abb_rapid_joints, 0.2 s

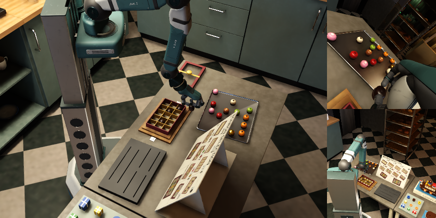R joints 21 66 123 -47 0, 457 -134 81, 0 0 -100, 93 -36 0, 11, tips 17 28 106, 17 65 107, 6 44 67. Torso joints 860. Base. Camera 228 -1265 1231, 6 70 -71, 100 -6 2
MoveAbsJ [20.8,66.4,123.1,-46.6,0.3], vmax, fine, tool0;
g_MoveTo 11.4;
Set_thumb [17.3,28.3,106.2];
Set_index [17.5,65.3,107.5];
Set_middle [6.4,44.1,66.6];
Set_torso [859.8];
Set_base [0.0,0.0,0.0];

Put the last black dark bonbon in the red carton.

MoveAbsJ [26.0,67.5,129.8,-54.4,0.1], vmax, fine, tool0;
g_MoveTo 7.9;
Set_thumb [17.1,30.4,106.0];
Set_index [17.3,63.4,106.6];
Set_middle [6.4,44.2,66.6];
Set_base [0.2,0.0,0.0];
